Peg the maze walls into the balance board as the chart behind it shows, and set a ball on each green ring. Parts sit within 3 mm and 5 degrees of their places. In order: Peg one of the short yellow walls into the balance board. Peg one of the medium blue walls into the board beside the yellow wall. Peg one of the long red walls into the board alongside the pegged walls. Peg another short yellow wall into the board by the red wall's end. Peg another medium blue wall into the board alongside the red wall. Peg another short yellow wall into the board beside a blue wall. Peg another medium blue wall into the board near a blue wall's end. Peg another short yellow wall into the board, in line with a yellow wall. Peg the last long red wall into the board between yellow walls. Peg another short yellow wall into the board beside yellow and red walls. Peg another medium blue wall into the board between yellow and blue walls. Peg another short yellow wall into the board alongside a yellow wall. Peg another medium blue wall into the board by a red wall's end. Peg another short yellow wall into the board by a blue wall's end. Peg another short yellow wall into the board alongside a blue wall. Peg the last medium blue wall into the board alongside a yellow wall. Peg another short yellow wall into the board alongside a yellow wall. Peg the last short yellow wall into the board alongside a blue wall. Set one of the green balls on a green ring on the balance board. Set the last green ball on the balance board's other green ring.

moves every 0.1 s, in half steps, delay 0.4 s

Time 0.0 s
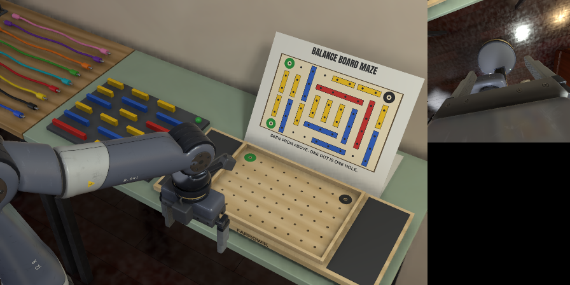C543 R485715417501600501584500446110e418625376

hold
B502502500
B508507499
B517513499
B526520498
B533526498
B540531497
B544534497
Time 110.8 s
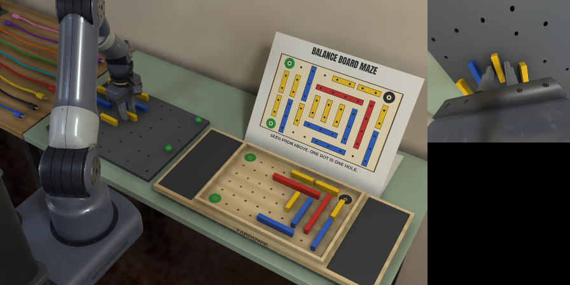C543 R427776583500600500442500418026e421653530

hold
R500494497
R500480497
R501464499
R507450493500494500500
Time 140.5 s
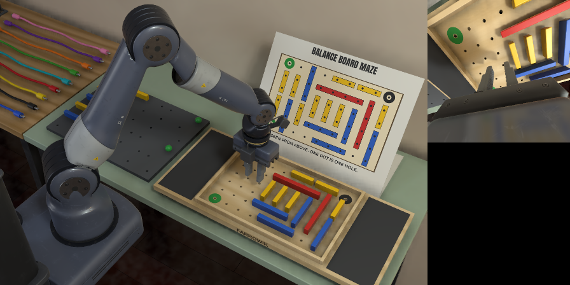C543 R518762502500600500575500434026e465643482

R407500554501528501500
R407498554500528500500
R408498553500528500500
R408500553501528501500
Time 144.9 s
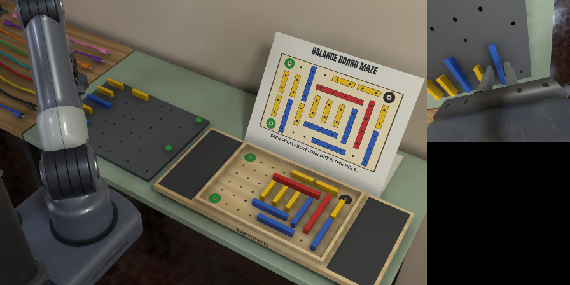C543 R387774581500600500443500418026e400651527

hold
R501498499500500500500
hold
R501494499
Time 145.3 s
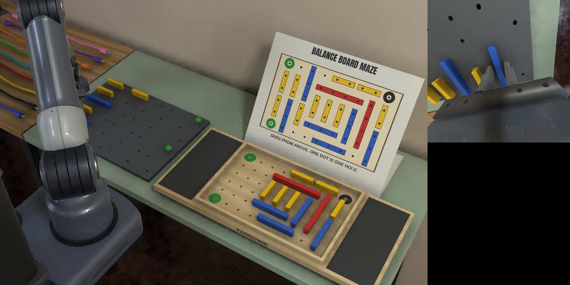C543 R387776581500600500443500418026e399653528

R500480497
R501462499500498500500
R508450494500494500500
R523444489500488500500
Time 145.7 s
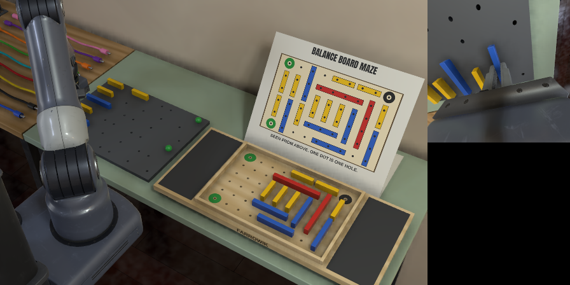C543 R387776581500600500442500418011e399653528

R544444479500480500500
R565450469500474500500
R580468459499472501500
R590486454499472501500
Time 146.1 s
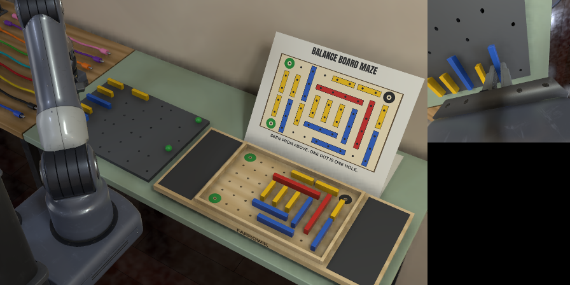C543 R387769580500600500444500417011e400649524

R593496454500474500500
R593498454500474500500
R592498453500472500500
R593500451499472499500
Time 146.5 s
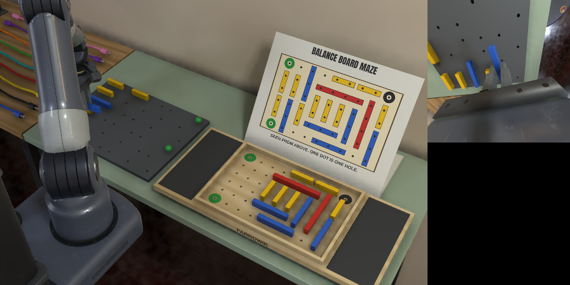C543 R398760575500600500458500409011e408641515

R595500453499472499500
R593498454500472500500
R593498454500472500500
R595498453501472499500
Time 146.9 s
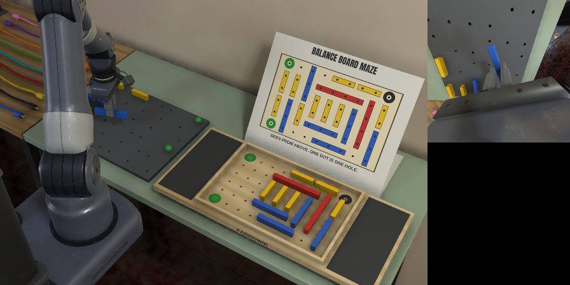C543 R421759564499600500480500402011e418637509

R595500453501472499500
R593500454500472500500
R593498454499472499500
R593498454499472499500
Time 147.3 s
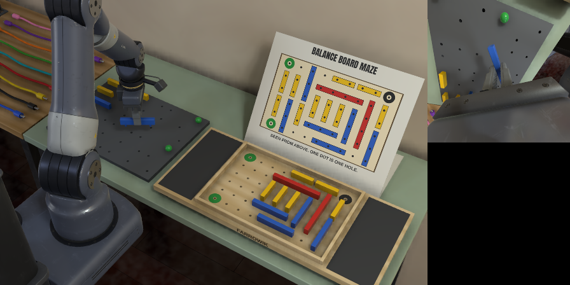C543 R442759554499600500501500400011e426635504

R593500454500472500500
R595500456500474500500
R595500456499474499500
R593500454499472499500
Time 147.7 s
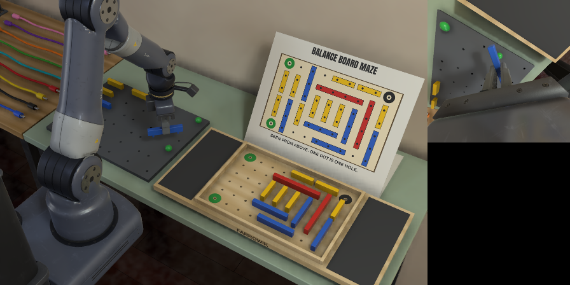C543 R462759544500600500522500402011e435634499

R592498456500472500500
R592498456500472500500
R593500454501472499500
R595500453501472499500
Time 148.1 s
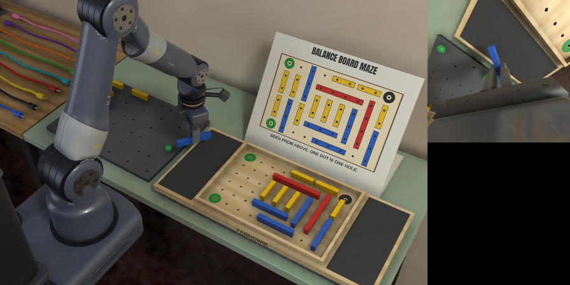C543 R481759535499600500539501408011e445636495

R592500456499472499500
R592500456499472499500
R579502463500472500500
R562506469500474500500
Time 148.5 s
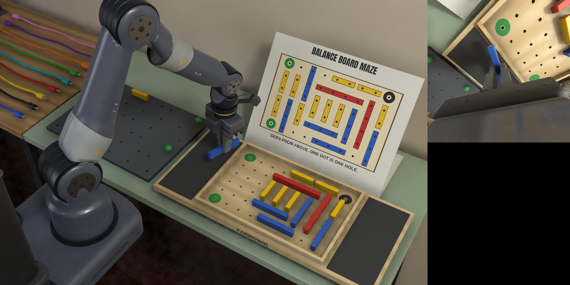C543 R504759524499600501560501420011e455640492

R541510479499480499500
R527510487500486497500
R511506494501492499500
R503500497
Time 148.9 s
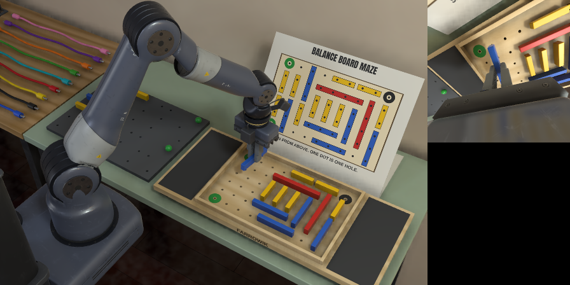C543 R523759514499600500576501434011e466645488

hold
hold
hold
hold
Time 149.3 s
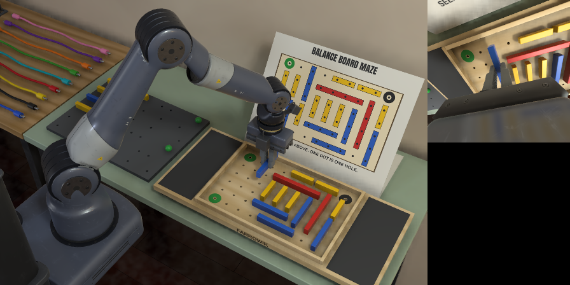C543 R530761511500600500583500444011e470648487

R496500501
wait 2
R499500499
R499512499
R497526500
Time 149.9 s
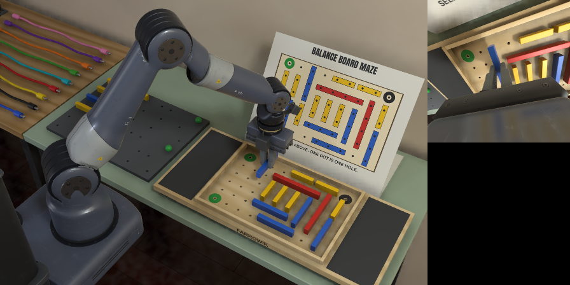C543 R530762511500600500583500444011e470648487

R497528500
R500524500
R499520499
R499518499
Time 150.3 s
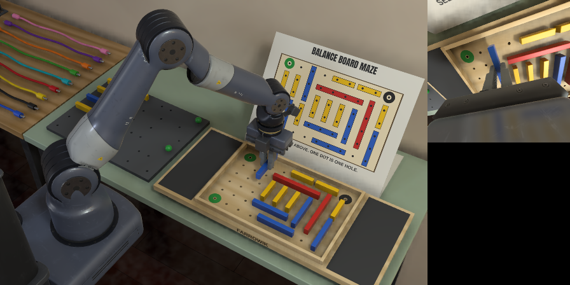C543 R530763511500600500583500444011e471648488

R499512499
hold
hold
R499500499499500501510
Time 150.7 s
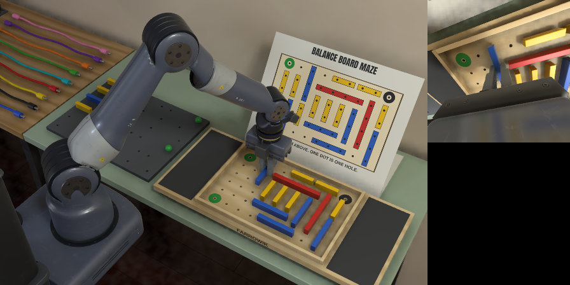C543 R529769511500600500583500444011e473651489

R497500500499500501508
R499500501500500500500
hold
R499486499
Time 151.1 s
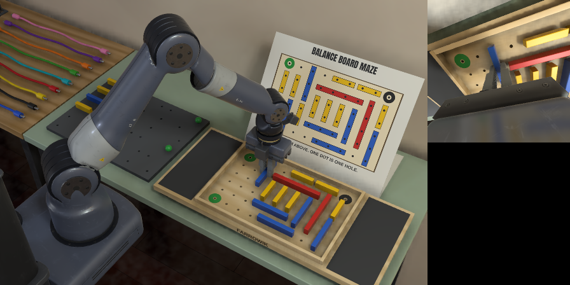C543 R530770511500600500583500444011e474652489

R499464499
R490456507500504500500
R472466526500510500500
R454480547500520500507
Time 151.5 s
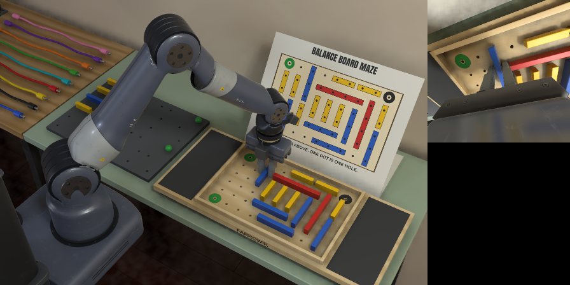C543 R529770512500600500583500444019e474652489

R438490563500528500500
R430496571500534500500
R424500574500534500500
R423500575500534500500
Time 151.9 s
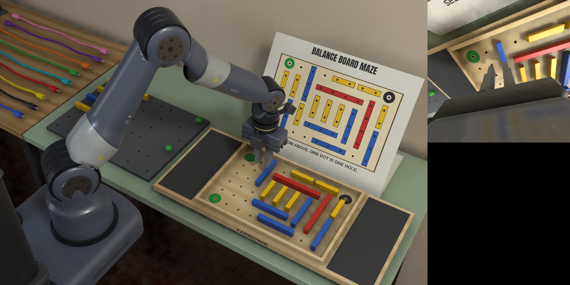C543 R525762515500600500579500439019e469648489

R421498577500536500500
R420498578500536500500
R421498577500534500500
R423500575500534500500
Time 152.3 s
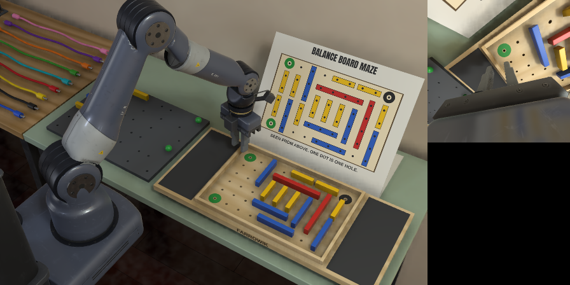C543 R512762529500600500564500423026e461645496

R425500575500534500500
R424500577501536501500
R423498578503536500500
R424498574501534499500
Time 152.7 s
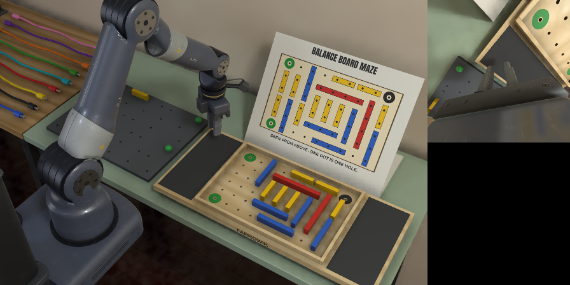C543 R492762549500600499539499408026e453644504

R423498575500534500500
R424500577501534501500
R425500575501534501500
R424498577500536500500
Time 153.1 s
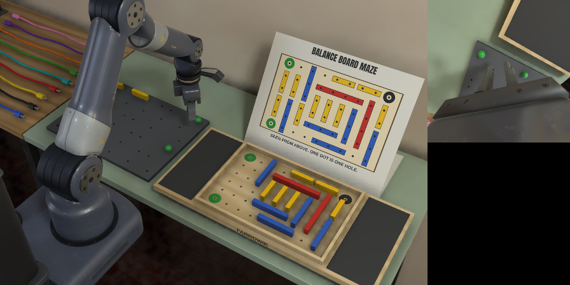C543 R475762566500600500513500401026e445645513

R421500577501536499500
R423502575501534499500
R424504577501534501500
R431510570501536501500
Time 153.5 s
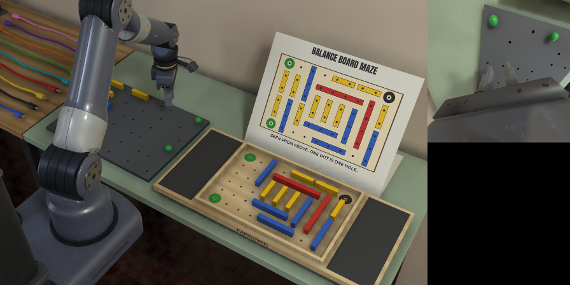C543 R460762581500600500490500400026e437649522

R442518555501536499500
R461524537501530499500
R477526523501524501500
R492520509501514501500
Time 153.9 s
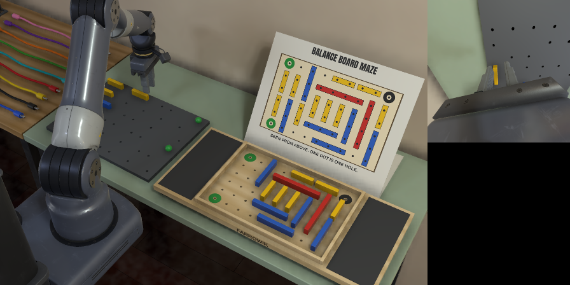C543 R443762599500600499465500407026e429656531

hold
hold
hold
hold
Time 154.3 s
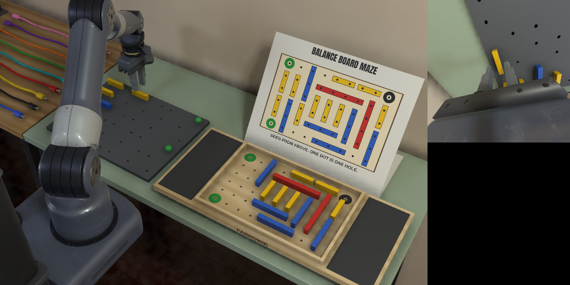C543 R434768609500600499443500418026e424663538

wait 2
R503498497
R504496496
hold
R500498497
hold
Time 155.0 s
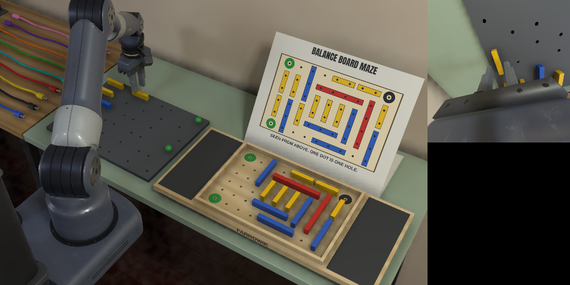C543 R433769609500600500442500418026e424664539

R500502497
R501514499
R501528499
R501530499
R500524497
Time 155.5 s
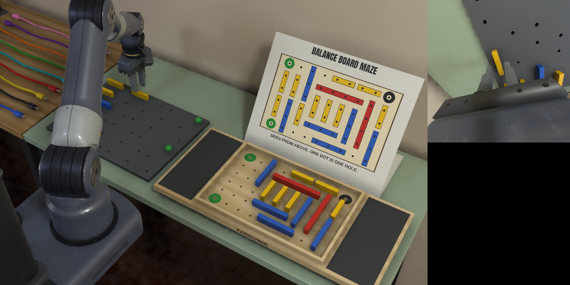C543 R434769609500600500442500418026e424664539

R501512499
hold
hold
R500498497500500500474
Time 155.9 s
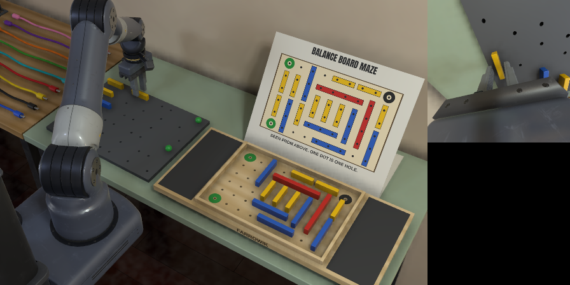C543 R434774609500600500442500418026e425667541

hold
hold
hold
hold
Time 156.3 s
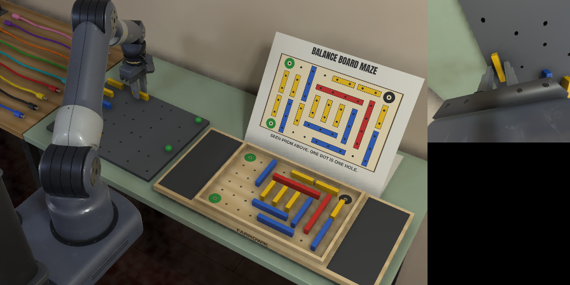C543 R434776609500600500442500418026e425668541

hold
R500496497
R500482497
R501464496
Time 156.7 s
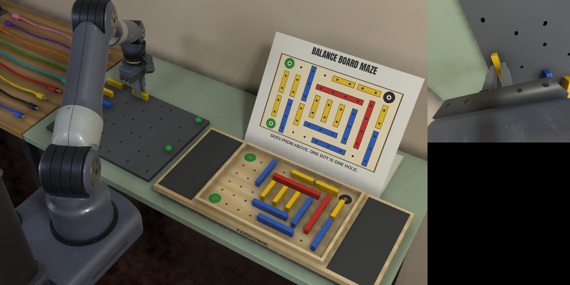C543 R434776609500600500442500418011e425668541

R507448490500494500500
R515440479500486500500
R529442456500478500500
R543452436500472500500
R555470422500468500500
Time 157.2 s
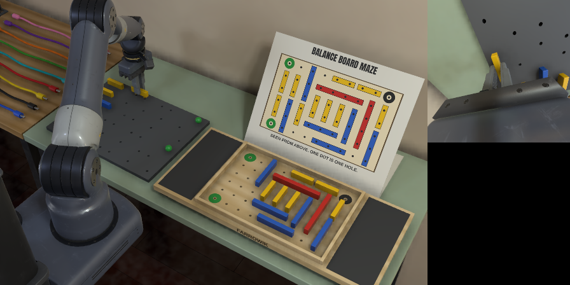C543 R434771609500600500443500418011e425666540

R562486412499468501500
R563496411499468501500
R565498409500468500500
R563498408500468500500
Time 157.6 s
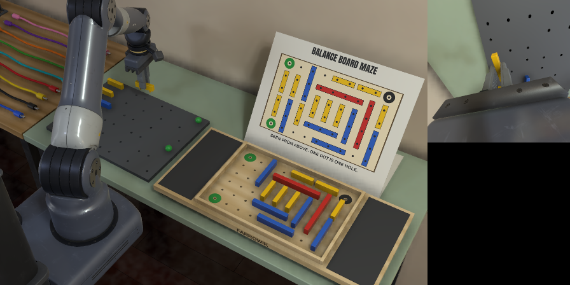C543 R441760598500600500458500409011e427655531

R563496408500468500500
R565498409500468500500
R565498409500468500500
R565498409500466500500
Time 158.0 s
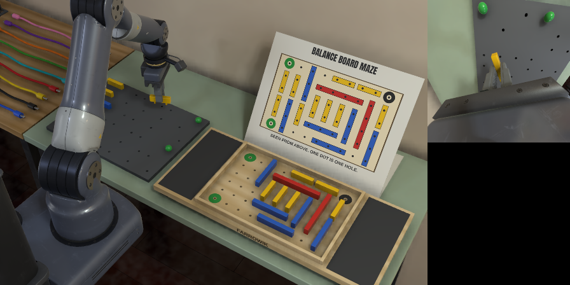C543 R455759579500600500482500402011e433646520

R563498411499468499500
R562498412499468499500
R562500409499468501500
R562500412499468501500
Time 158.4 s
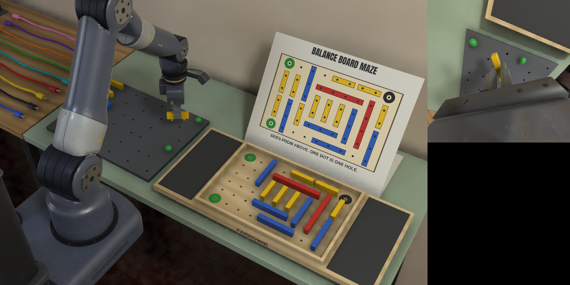C543 R469759559500600501506501400011e439641509

R563498411500468500500
R562498412499468499500
R563498411499468499500
R563500413500468500500
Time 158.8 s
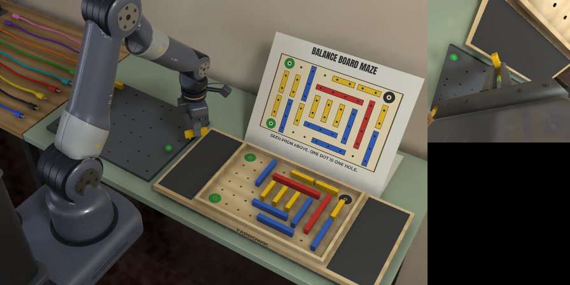C543 R482759542500600500527501404011e445638499

R563500411500468500500
R563500411500468500500
R562498415499468499500
R555502425499466499500
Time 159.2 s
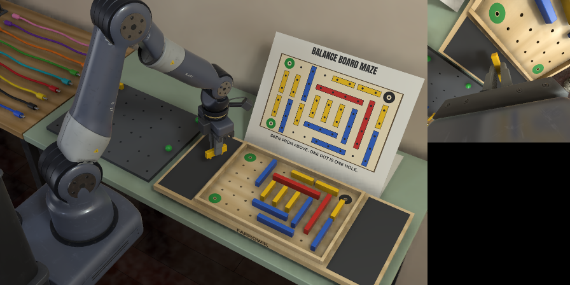C543 R497759520500600500552500415011e451637491

R545506438500468500500
R531510457500474500500
R520510474499482499500
R507506487499490499500
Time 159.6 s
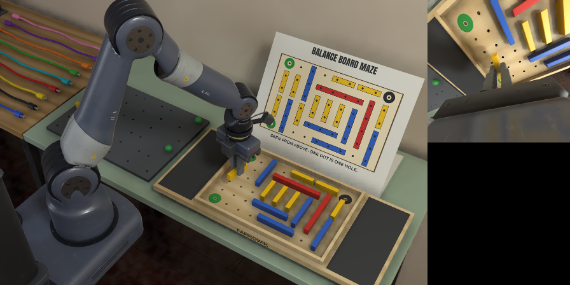C543 R511759501500600500571500430011e457638482

R501502496
hold
hold
hold
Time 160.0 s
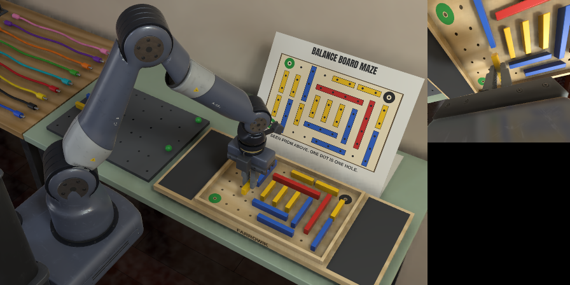C543 R517761493500600500582500443011e462640478

hold
R499498501
R497500503
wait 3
R499514499504500499500
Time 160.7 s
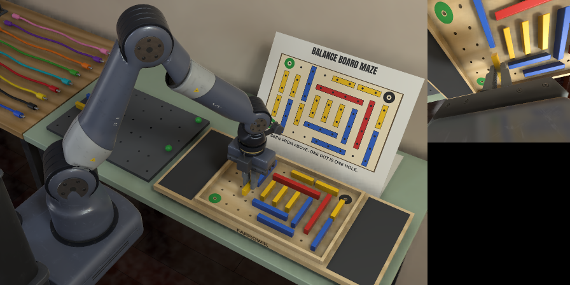C543 R517761493500600500583500444011e463640478

R499526499507500496500
R499528499
R499526499
R500522500
R500520500
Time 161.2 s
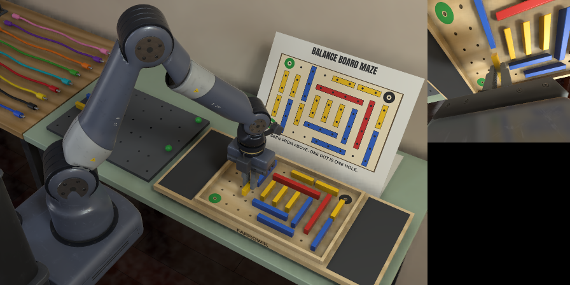C543 R517763493501600501583500444011e463641478

hold
R499504501
hold
hold
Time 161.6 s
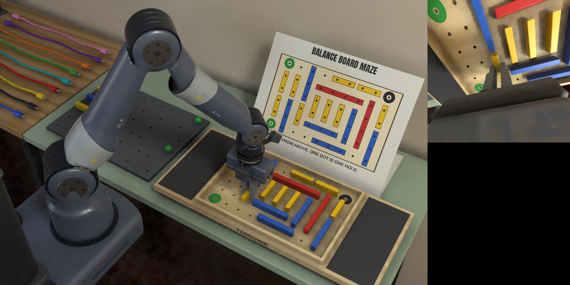C543 R517769493502600503583500444011e467643478

R500500500
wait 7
R500500500500500500510
R500500500500500500508
hold
hold
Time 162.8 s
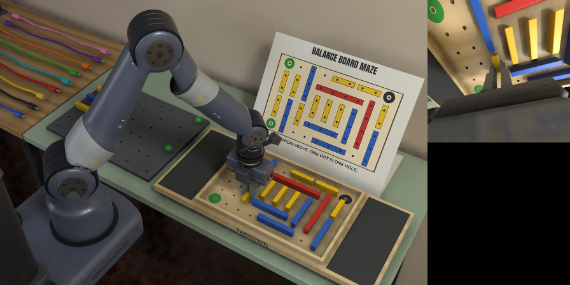C543 R517770493502600503583500444011e467643479

R499494499
R497476500
R493460504500502500500
R477462517500506500500
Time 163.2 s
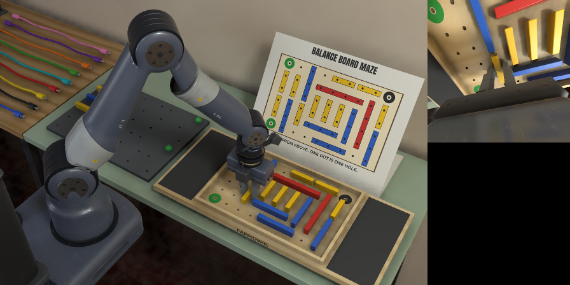C543 R517770493502600503583500444021e467643479

R458476531500514500507
R438488548500522500500
R424494560500528500500
R417498564500528500500
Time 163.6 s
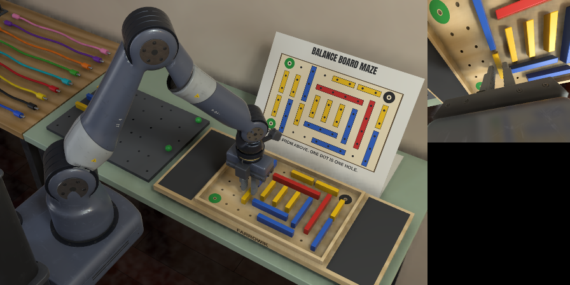C543 R517766493502600503583500444019e464641478

R415500566500528500500
R413500568499530501500
R411498570499530501500
R416498568501530501500
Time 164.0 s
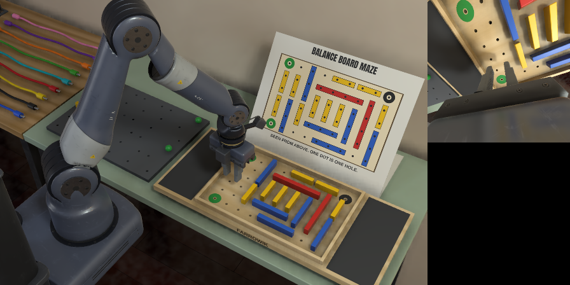C543 R504762503503600502573500431026e455636482

R413500568501530501500
R414500567501530501500
R413500568500530500500
R413500571500530500500
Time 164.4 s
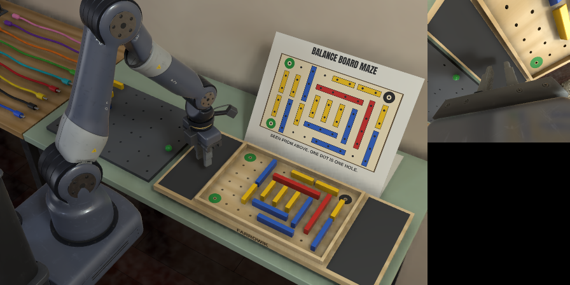C543 R485762518503600501556499417026e445634488

R414500570501530501500
R414498570501530501500
R414498570501528501500
R413500571501530501500
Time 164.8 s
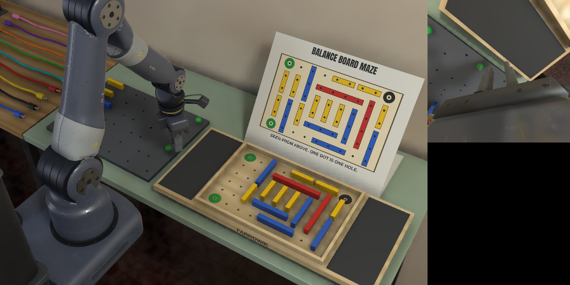C543 R466762533503600500535499406026e436633495

R416500568501530501500
R414500570501530501500
R413500571501530501500
R414500570501530501500
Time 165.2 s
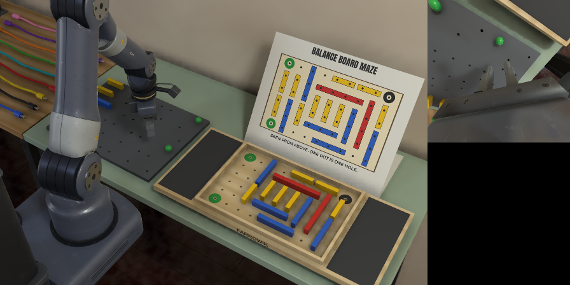C543 R446762549503600500514499401026e428635503

R414500570501530501500
R414500570501530501500
R414500570501530501500
R414504570501530501500
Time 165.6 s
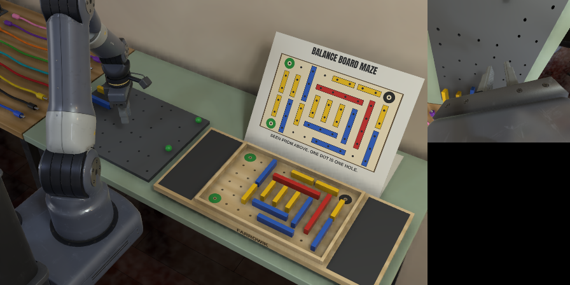C543 R429762562502600500494500400026e420638511

R420508564501530501500
R432518554501530501500
R448526541501528501500
R468528524501522501500
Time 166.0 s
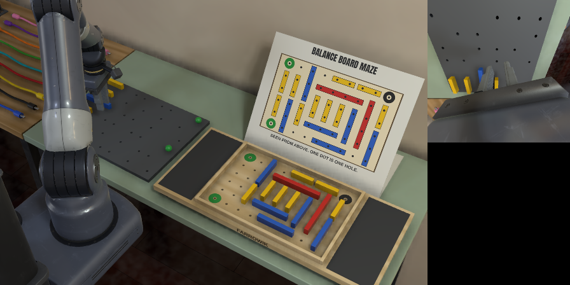C543 R410762578502600499471500404026e411644520

R484524510501516501500
R494514503
R500504500
hold
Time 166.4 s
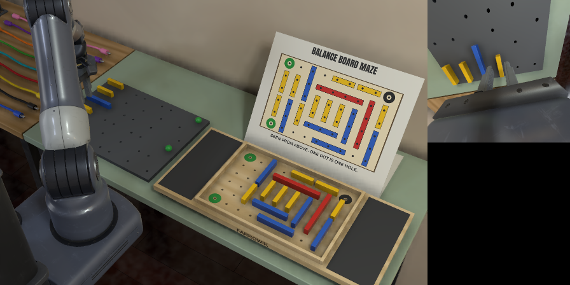C543 R392766592501600499448500414026e403653529

hold
hold
hold
R501498496
